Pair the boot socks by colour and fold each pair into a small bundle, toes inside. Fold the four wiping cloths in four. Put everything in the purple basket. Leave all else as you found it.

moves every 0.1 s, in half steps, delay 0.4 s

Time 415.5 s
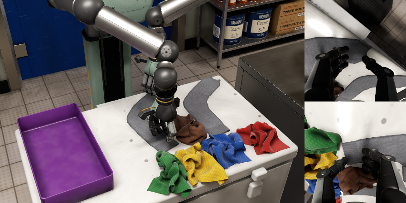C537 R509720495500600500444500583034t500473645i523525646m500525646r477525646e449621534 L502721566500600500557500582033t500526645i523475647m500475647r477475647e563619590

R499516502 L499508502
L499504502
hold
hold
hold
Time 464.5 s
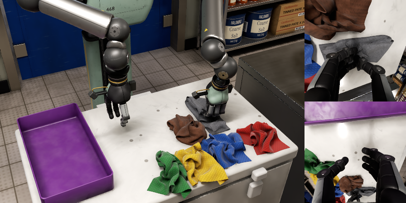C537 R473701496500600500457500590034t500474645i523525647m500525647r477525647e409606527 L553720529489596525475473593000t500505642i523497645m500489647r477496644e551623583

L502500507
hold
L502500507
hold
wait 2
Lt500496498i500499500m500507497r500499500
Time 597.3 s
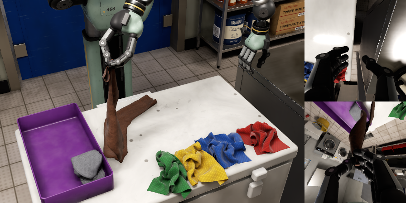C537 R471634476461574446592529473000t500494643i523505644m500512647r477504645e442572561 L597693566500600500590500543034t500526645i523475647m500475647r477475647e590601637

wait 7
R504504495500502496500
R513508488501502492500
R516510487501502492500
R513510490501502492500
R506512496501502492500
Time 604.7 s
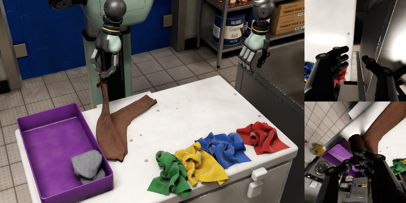C537 R455684538478593471597518486000t500494643i523505644m500512647r477504645e412573550 L597693566500600500590500543034t500526645i523475647m500475647r477475647e590601637

R503526508505500498500
R506524507503500497500
R511522504
R518520505503502499500
R522520504503502499500
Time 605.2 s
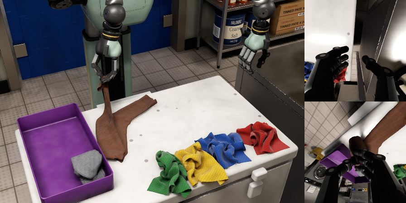C537 R455691541480595475598517486000t500494643i523505644m500512647r477504645e413577546 L597693566500600500590500543034t500526645i523475647m500475647r477475647e590601637

R526520504503502497500e530514494
R529520503
R530518505
R532518506501502498500
R532520506503502497500
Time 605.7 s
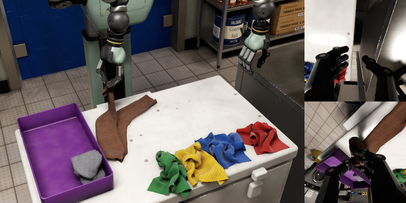C537 R460698542481596478598516485000t500494643i523505644m500512647r477504645e420582542 L597693566500600500590500543034t500526645i523475647m500475647r477475647e590601637

R530520505503502497500
R528520506
R526520510501502498500
R525522512501502496500
R527522513503502497500
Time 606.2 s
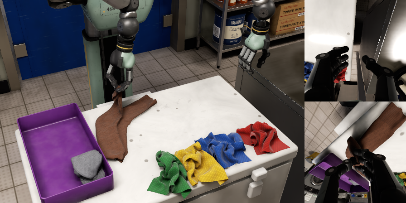C537 R468703543482596480598515484000t500494643i523505644m500512647r477504645e427585541 L597693566500600500590500543034t500526645i523475647m500475647r477475647e590601637

R525522512
R526524510501502496500e532518501
R526524510501502496500
R525522512
R521520512503502499500
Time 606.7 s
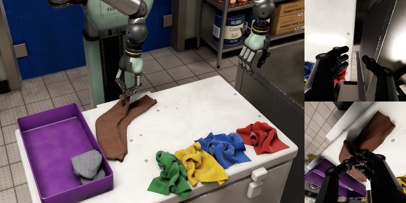C537 R477710546483597483598514483000t500494643i523505644m500512647r477504645e437592540 L597693566500600500590500543034t500526645i523475647m500475647r477475647e590601637

R520520510503502497500
R516518508
R512516507
R510514508
R507514509
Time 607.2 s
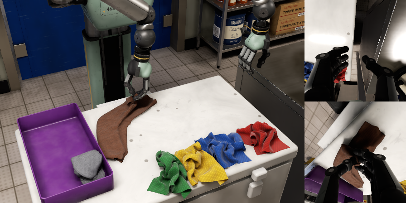C537 R484716549484598485597513481000t500494643i523505644m500512647r477504645e444597540 L597693566500600500590500543034t500526645i523475647m500475647r477475647e590601637

R505512508
R504510506
hold
R499500502
hold
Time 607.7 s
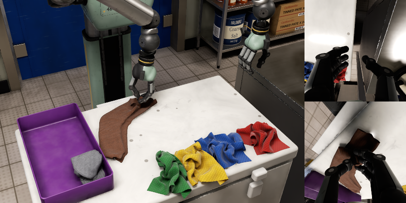C537 R488721551485598485597512481000t500494643i523505644m500512647r477504645e448601540 L597693566500600500590500543034t500526645i523475647m500475647r477475647e590601637

hold
R502500501
R506500500
R509500499
R511498500
R510498502
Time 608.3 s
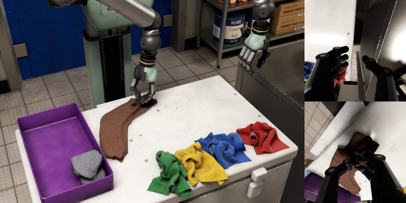C537 R489722551485598485597512481000t500494643i523505644m500512647r477504645e449602540 L597693566500600500590500543034t500526645i523475647m500475647r477475647e590601637

R508500501
R509500499
R509500499
hold
hold
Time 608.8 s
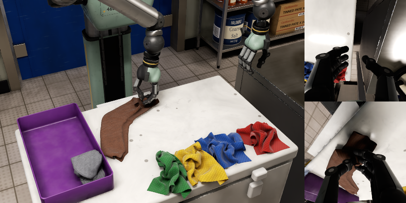C537 R492722551485598485597512481000t500494643i523505644m500512647r477504645e451602541 L597693566500600500590500543034t500526645i523475647m500475647r477475647e590601637

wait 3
Rt500503498i500501500m500494498r500502500
Rt500495501i500507502m500500499r500508501
Rt500486502i500514502m500507500r500515502
Rt500483502i500516502m500510500r500516502
Rt500485502m500510500
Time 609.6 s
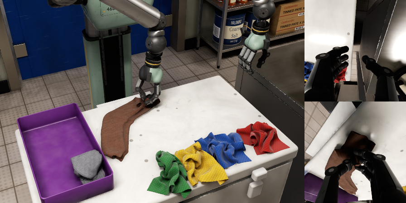C537 R494722551485598485597512481000t500494643i523505644m500512647r477504645e452603542 L597693566500600500590500543034t500526645i523475647m500475647r477475647e590601637

Rt500491501m500506500
Rt500496500i500502500
hold
hold
hold
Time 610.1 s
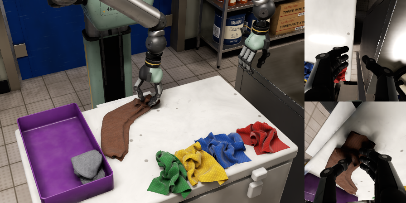C537 R494722551485598485597512481022t500480645i523520647m500520647r477519647e452603542 L597693566500600500590500543034t500526645i523475647m500475647r477475647e590601637

R500482504501500498500
R502466505e489476506
R500460504503498497500e486472508
R500462504
R499464502503498499500
R497470501503496499500t500498500i500502500m500502500r500502500
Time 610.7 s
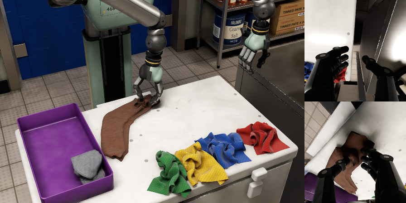C537 R494720551486598486598511481028t500476645i523522647m500522647r477522647e451602542 L597693565500600500590500543034t500526645i523475647m500475647r477475647e590601637

R494472493503484497500t500497500i500503500m500503500r500503500
R489472485506474496500
R481474471508468497500
R474474456508466497500
R468476443508464497500e440480490
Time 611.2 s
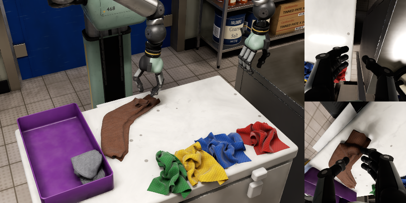C537 R495711551488598487598510485029t500476645i523523647m500523647r477522647e447595543 L597693566500600500590500543034t500526645i523475647m500475647r477475647e590601637

R462476432508464497500e435482490
R460476427508464497500e429500479
R460480425508464497500e429516473
R461484423508464497500e434528470
R463488428508464497500e442536471
